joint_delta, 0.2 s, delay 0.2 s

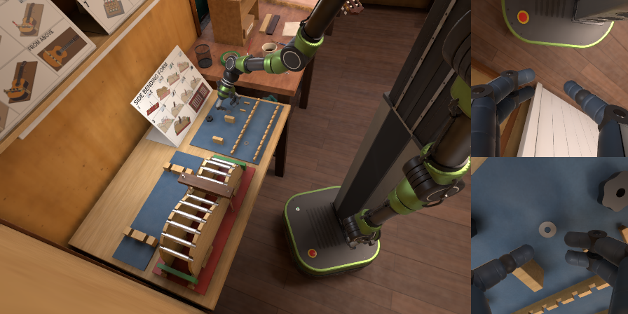R joints 47 16 51 44 -62 87, 447 -509 842, 0 0 -100, -89 -45 0, 31, tips 0 -25 130, 12 24 130, -12 24 131. L joints -3 -17 40 2 -63 1, 34 220 661, 0 0 -100, -100 0 0, 34, tips 0 26 146, 12 -25 147, -12 -25 147. Torso joints 841. Base. Camera 483 480 1846, -1 -56 -83, -98 17 -10

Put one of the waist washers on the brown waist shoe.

R498549359540564425501t500500500i500501500m500500501 L500500500500500500501t500500500i500500500m500500500 B500500500
